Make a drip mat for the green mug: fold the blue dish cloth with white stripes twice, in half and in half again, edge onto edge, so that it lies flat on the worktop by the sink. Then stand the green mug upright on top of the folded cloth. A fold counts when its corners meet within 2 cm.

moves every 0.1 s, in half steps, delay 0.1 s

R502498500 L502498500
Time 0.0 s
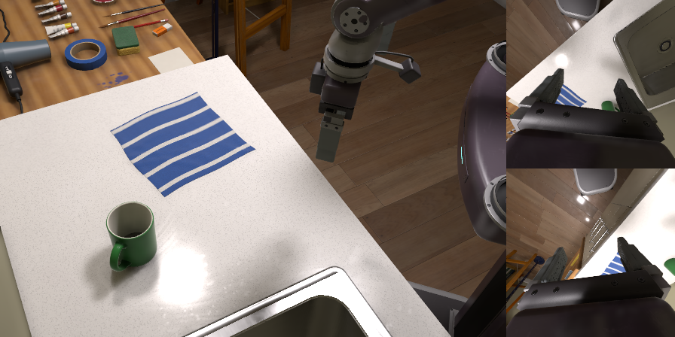C549 R569648461500600500471500404094e628555462 L539653399500600500470500404094e594558379

R503498504 L491500508
R505500507 L472502522500502502500
R507500515 L448506538501504504500
R508498523 L430514550503504504500
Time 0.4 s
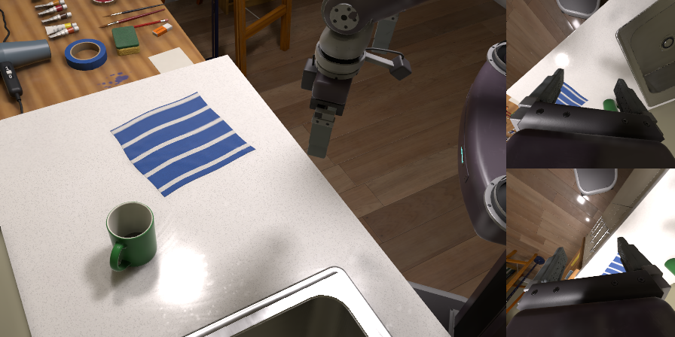C549 R570648463500600500471500404094e629555462 L532654404499600500469500405094e588560382

R512498532 L421526556503504506500
R515498538 L417536558503506507500
R518500541 L421544556503508507500
R521500547 L423554555504508509500
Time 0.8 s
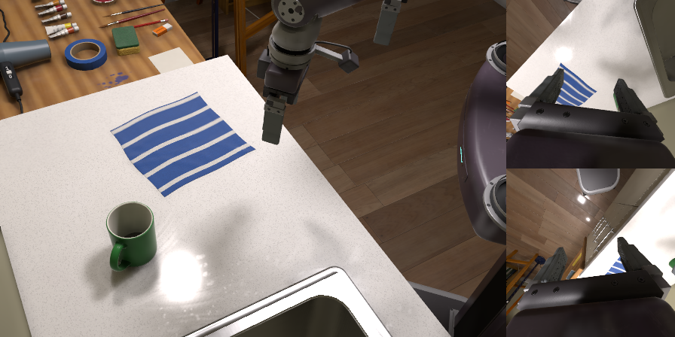C549 R572648471500600500471500404094e631555463 L515661416496600502465500406094e572569391

R522498549 L427560553504508509500
R522498549 L430564548504508509500
R522498551 L432570548504506509500
R522498549 L437574545504506509500
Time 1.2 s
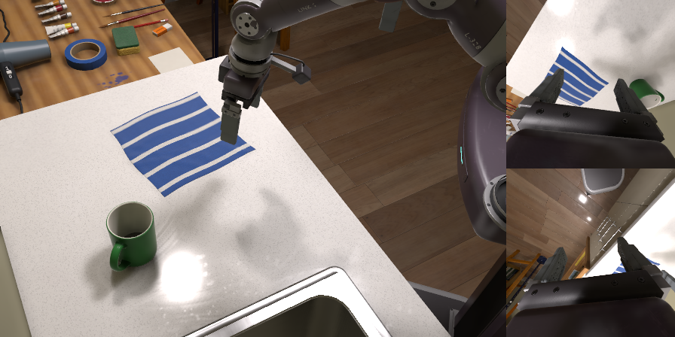C549 R577648482500600500471500404094e633555465 L499676427491599504460500408094e559584399

R521498547 L439578542506508509500
R518500543 L440578540506508509500
R515498538 L450572536
R514498532 L461560528501502506500
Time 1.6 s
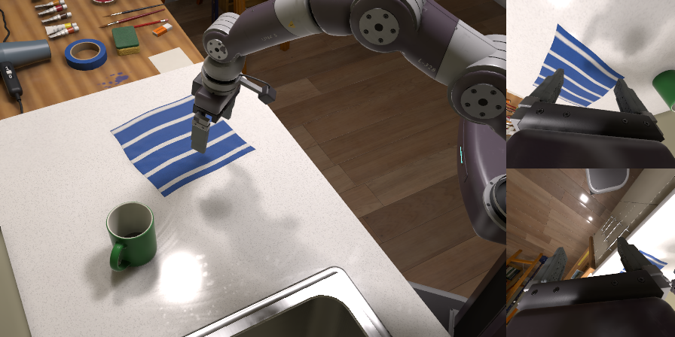C549 R580648491500600500471500404094e634555466 L486692436487599507456500410094e549602405

R513498524 L473540517501502506500
R509498515 L485522509503502504500
R505498507 L494510503
L500502500
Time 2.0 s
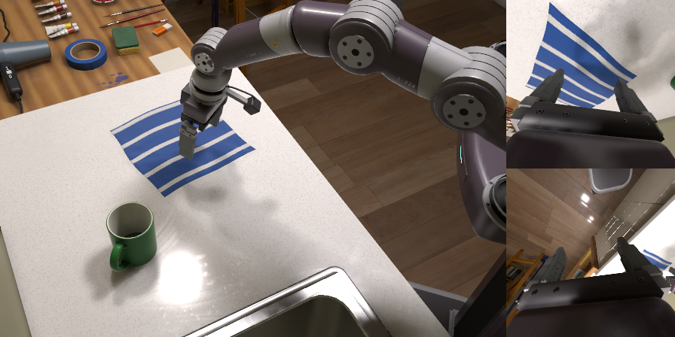C549 R582648495500600500471500404094e634555466 L482699439485599508455500411094e546610406

hold
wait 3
R504498497
L504496497
R504496497
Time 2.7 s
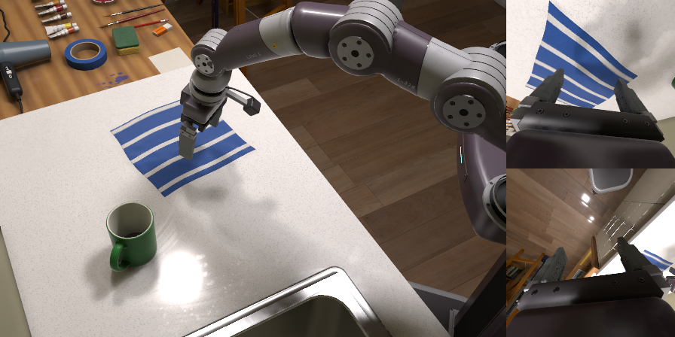C549 R582648495500600500471500404094e634555466 L482699439485599508455500411094e546610406

hold
hold
R502500498 L502502498
L500530500500500502500
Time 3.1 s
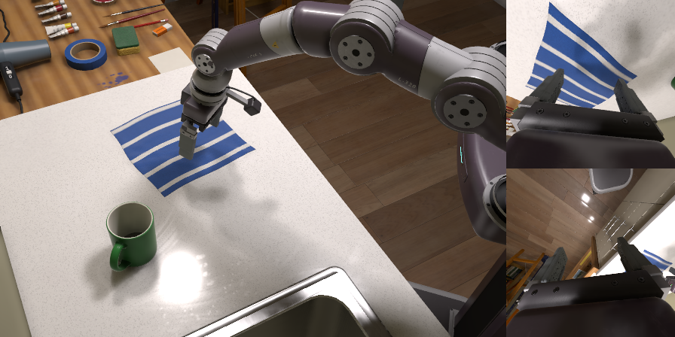C549 R582647495500600500471500404094e634555466 L482699439485599508455500411094e546610406

L498558502
L498562502
L500552500
L502538500
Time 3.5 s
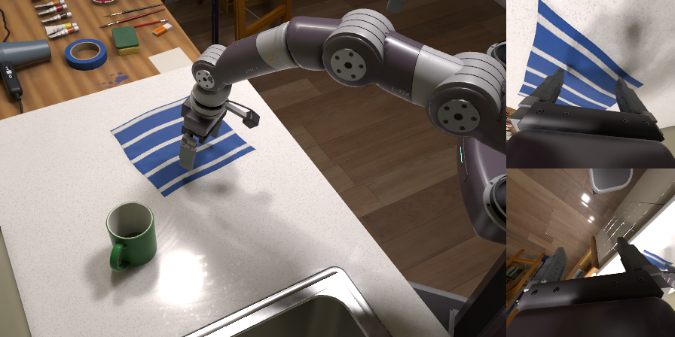C549 R582648495500600500471500404094e634555466 L482710439484598508455500411094e544619408

L502524500
L504512499502500502500
hold
L504514497
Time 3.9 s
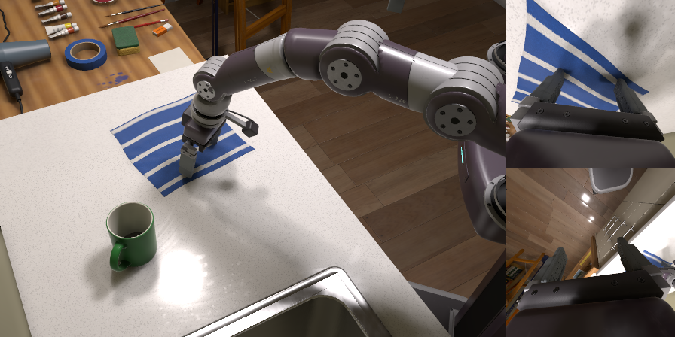C549 R583647495500600500471500404094e634555466 L481713439483598508455500411094e544621408

hold
L506512497
L508510488
L516508479500500498500
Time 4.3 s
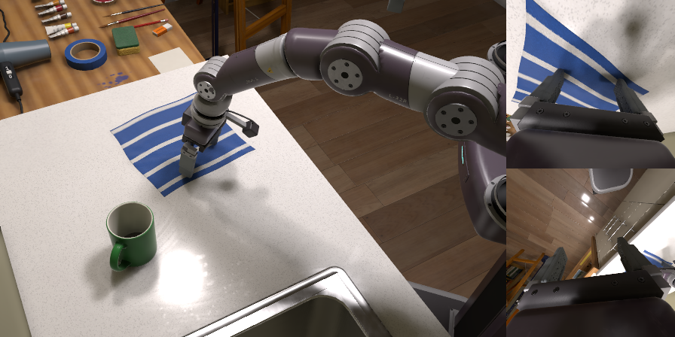C549 R582648495500600500471500404094e634555466 L481713439483598508455500411094e544620407

L525508463499500496500
L533508447499500492500
L539508436496500491500
L542508431496498491500
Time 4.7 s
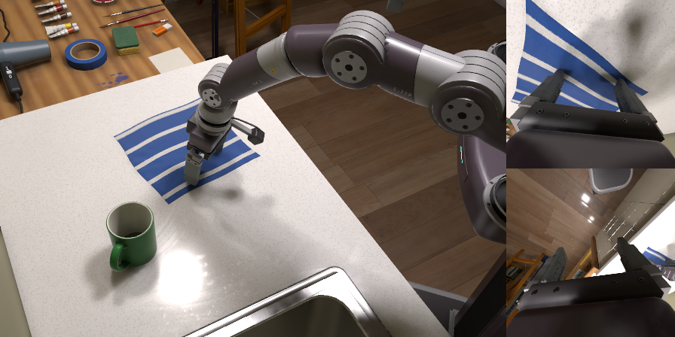C549 R582647495500600500471500404094e634555466 L487713430486599507454499411094e544613403

L545508426496498491500
L545508426496498489500
L545508426496498489500
L545508426496498489500
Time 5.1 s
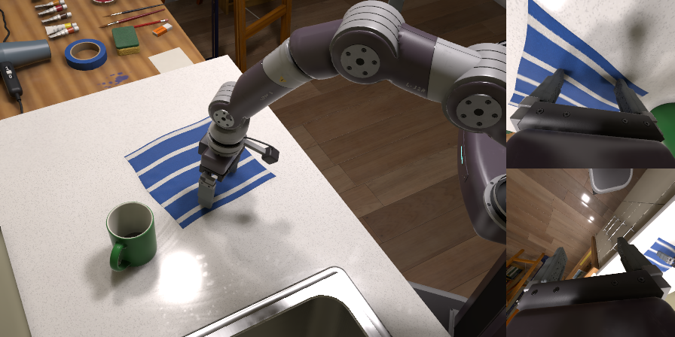C549 R582647495500600500471500404094e634555466 L494714417491600504456500410094e545605397

L545508426496500489500
L543508429496500491500
L539508436497498493500
L533508447499498492500
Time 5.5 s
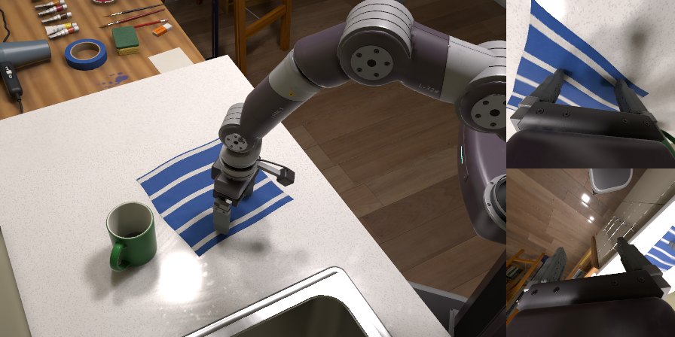C549 R582647495500600500471500404094e634555466 L503714402497600501456500410094e546601389

L527508462499500494500
L519508474
hold
hold
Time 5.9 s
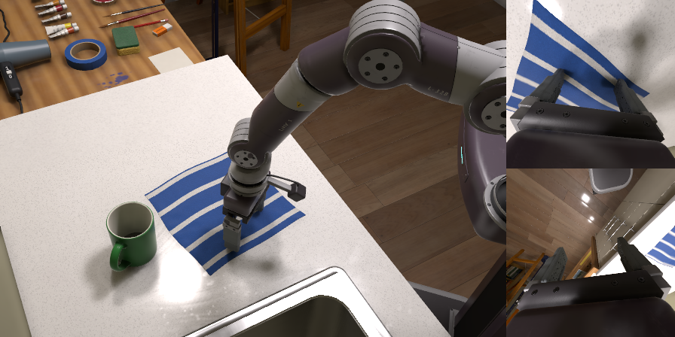C549 R582647495500600500471500404094e634555466 L507714395499600500456500410094e546599387

hold
L507492495
L505476495500500498496
L499460494500502500500
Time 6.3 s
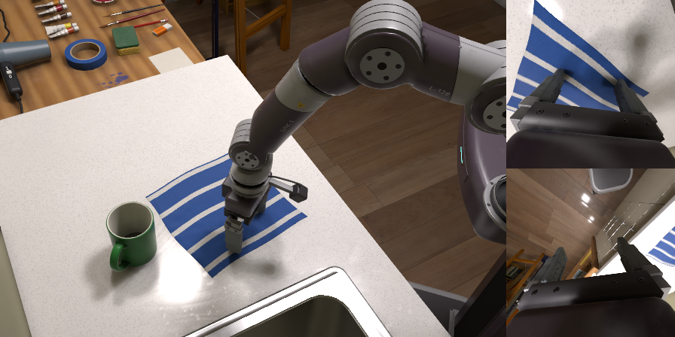C549 R582648495500600500471500404094e634555466 L507712395500600500456500410090e547598386

L494450491500508500478
L477444478500522500500
L462440462500536500490
L450446451500544500500
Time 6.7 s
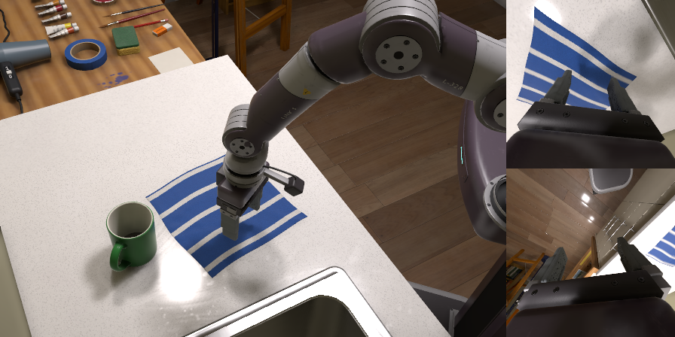C549 R582647495500600500471500404094e634555466 L502700390499600500442500418058e549592382

L443456446500546500500
L452474452500538498500
L462484460500526500500
L477496474500516502500
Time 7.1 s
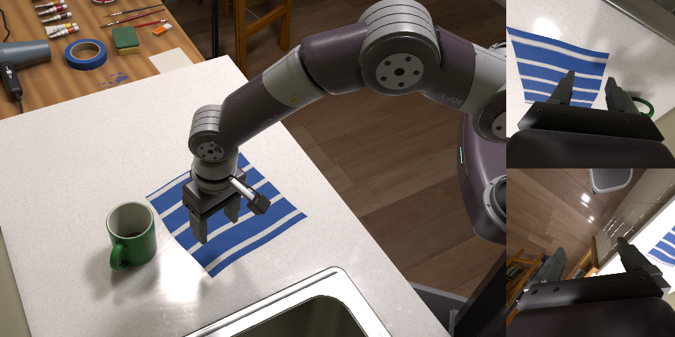C549 R582647495500600500471500404094e634555466 L491694379500600500422501438058e546594376

L490504490
L497502496498502500500
hold
hold
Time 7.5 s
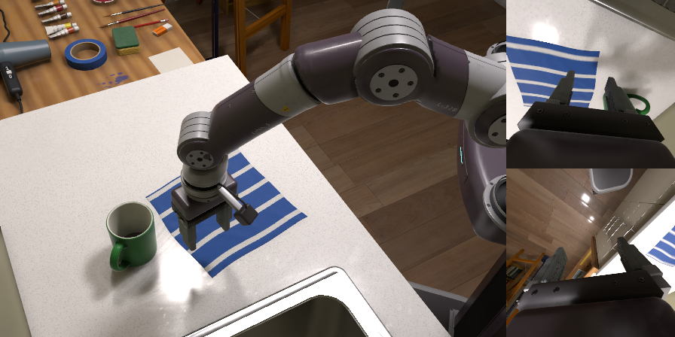C549 R582647495500600500471500404094e634555466 L489694378500600500420500441058e545595375

hold
hold
hold
L502500502
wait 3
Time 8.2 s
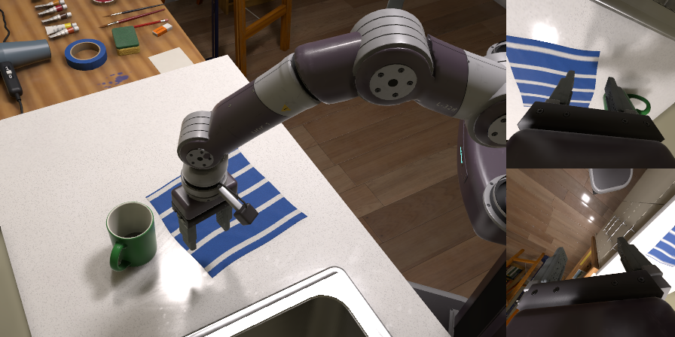C549 R582647495500600500471500404094e634555466 L489695378500600500420500440058e545595375

L509518494500500500486
L518540486500498500472
L519558482
L517568484
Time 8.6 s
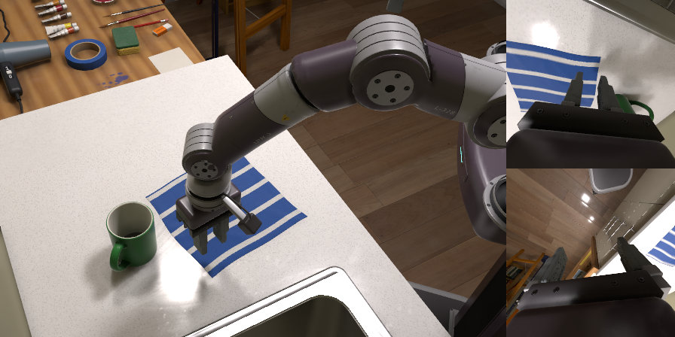C549 R582647495500600500471500404094e634555466 L492703376500600500420500440030e544599374

L512560490
L507542495500498502500
L504528499
L504520499
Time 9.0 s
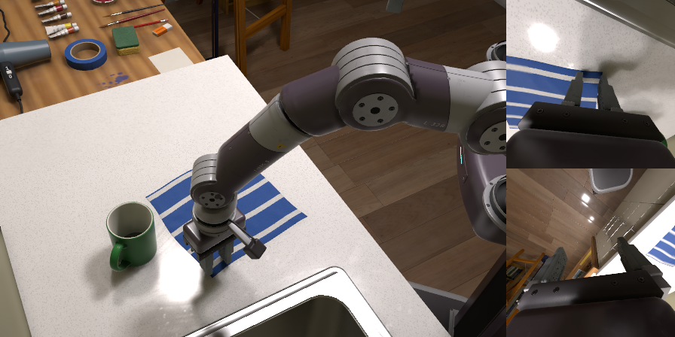C549 R582647495500600500471500404094e634555466 L493714374500600500421500439030e541605373

L502512500
hold
hold
hold
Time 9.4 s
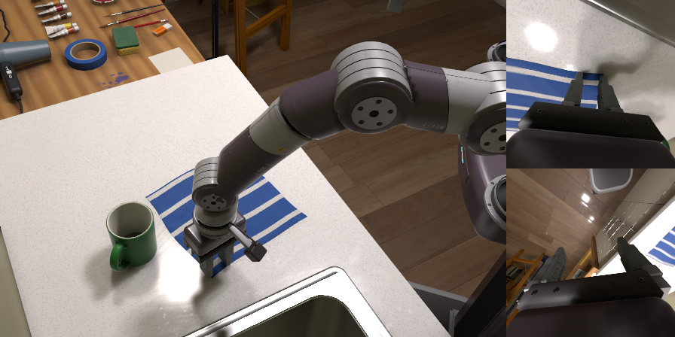C549 R582647495500600500471500404094e634555466 L493714374499600500421500439029e541606373

L507504503500500498493
L509502504500500500490
L509502504500500500490
L511502504500500498490
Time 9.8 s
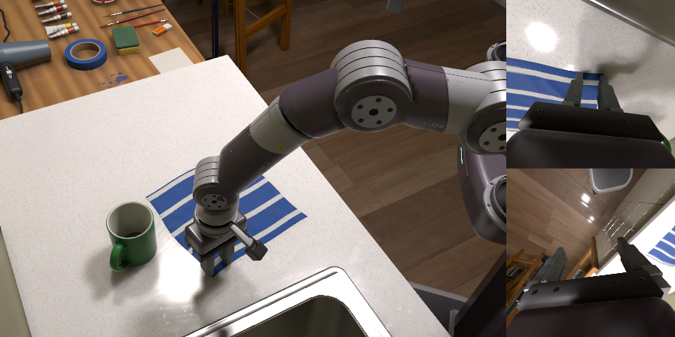C549 R582648495500600500471500404094e634555466 L494714375499600500421499439029e541605374

L513502506
L511502506500500500490
R502498500 L511502506502500500490
L509502504502500500495
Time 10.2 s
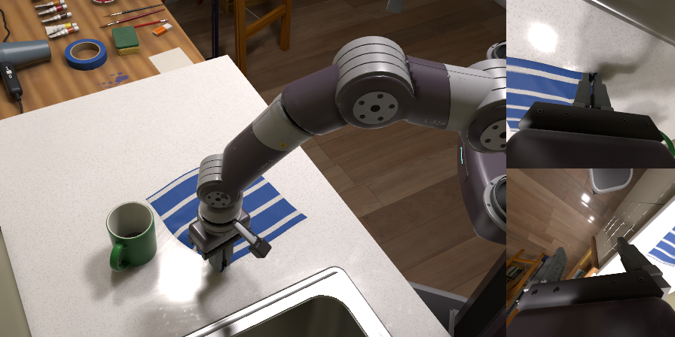C549 R582647495500600500471500404094e634555466 L496714376500600500421500439009e542604374

L507500503500500500495
L507496503
L507478503
L509458506498502502500
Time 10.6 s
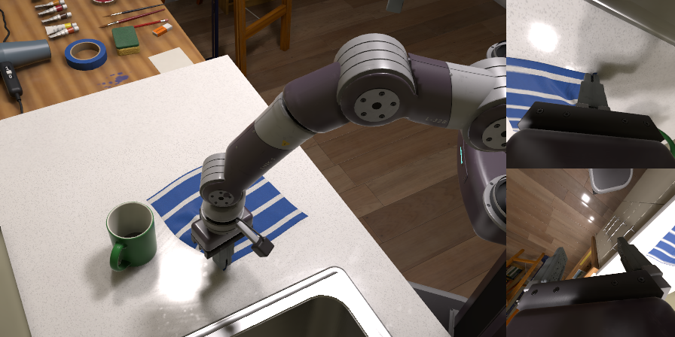C549 R582647495500600500471500404094e634555466 L496712376500600500421500439002e543602375

L519446513495500507500
L530444519492500510500
L540448527488500512500
L547456534487500515500
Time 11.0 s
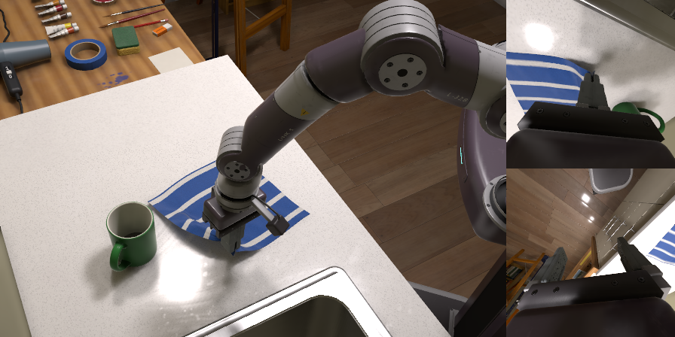C549 R582647495500600500471500404094e634555466 L502701380492600494421490440002e551590379

L554468539485500519500
L557478540483500519500
L557488542483500519500e547478546
L557498540485500519500
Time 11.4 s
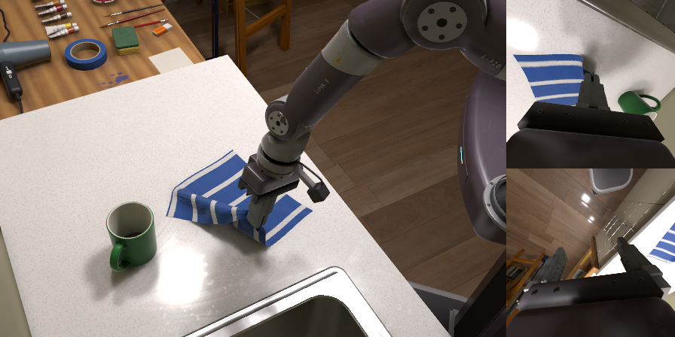C549 R582647495500600500471500404094e634555466 L514696390477596483424471442002e562582389

L549510535487500519500
L545516532489500518500
L537520525490498514500
L528522519492498510500
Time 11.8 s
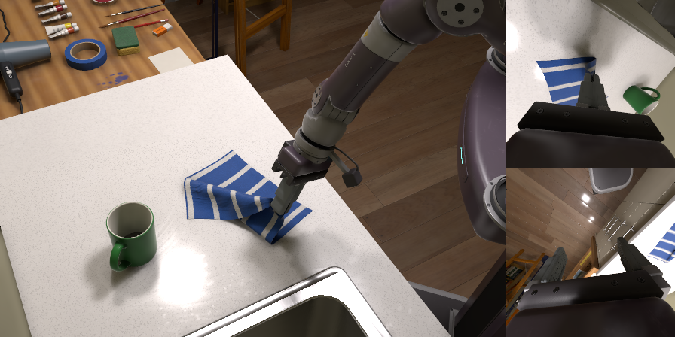C549 R582647495500600500471500404094e634555466 L524699397466590474428457445002e571585396

L518518511495500507500
L511512506
hold
L502500500500500500500
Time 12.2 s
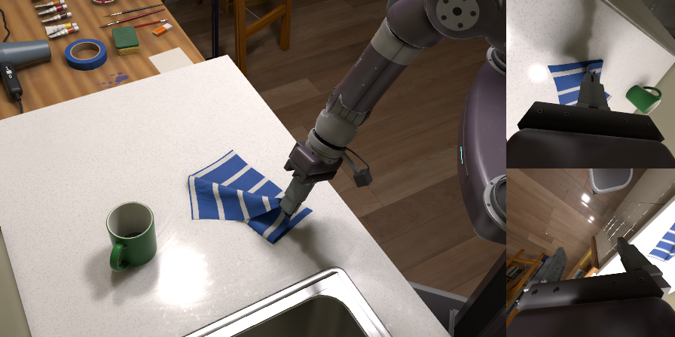C549 R582647495500600500471500404094e634555466 L526702399463589472430454446002e573588399

hold
hold
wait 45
L514500508498494502500
L526504517498488502500
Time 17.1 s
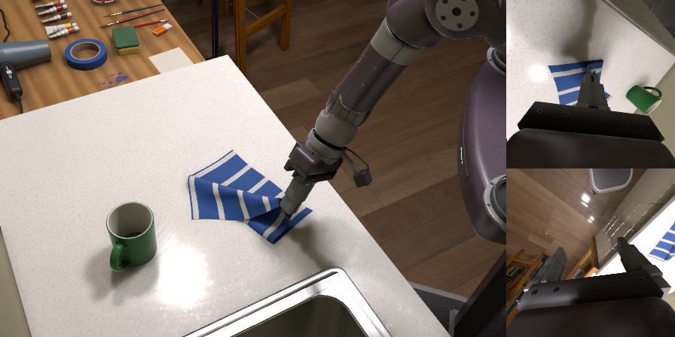C549 R582647495500600500471500404094e634555466 L526702399463588472430453446002e573589400

L529506523498486502500
L529504523498488500500
L524504520500490500500
L519506513500492500500
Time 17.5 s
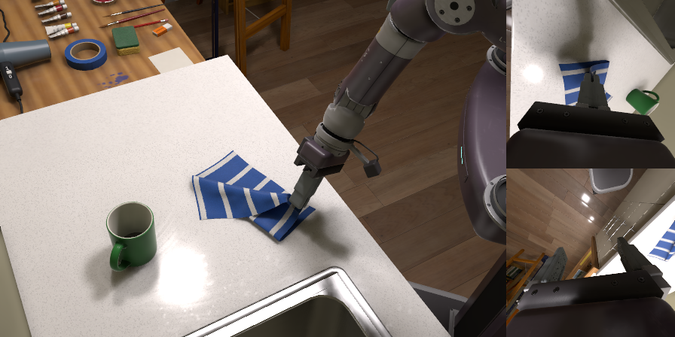C549 R582647495500600500471500404094e634555466 L532704404465588467436452440002e575590405

L511504504
hold
hold
hold
hold
